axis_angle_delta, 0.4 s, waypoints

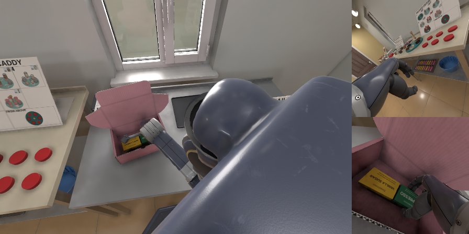R 400 -301 789, 0 0 -100, 84 -55 0, 61, tips 15 9 124, 24 84 125, 7 84 125, -10 41 65, -21 39 59. L 354 364 950, 37 0 -93, -93 2 -37, 32, tips 15 -23 124, 24 -70 125, 7 -70 125, -10 -40 67, -21 -39 60. Base. Head -56 52. Camera 74 -62 1434, 34 -51 -79, -83 -56 0

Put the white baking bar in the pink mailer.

right position: -0.7 -0.1 5.1; gripper: 7.0; thumb: 0.0 -0.5 0.0; index: 0.0 0.6 0.0; middle: 0.0 0.6 0.0; ring: 0.0 -0.1 0.1; little: 0.0 0.0 0.0
left position: 0.0 0.0 0.0; gripper: 3.1; thumb: 0.0 0.0 0.0; middle: 0.0 0.1 0.0; ring: 0.0 -0.1 0.0; little: 0.0 0.0 0.0
base: 0.0 0.0 0.0
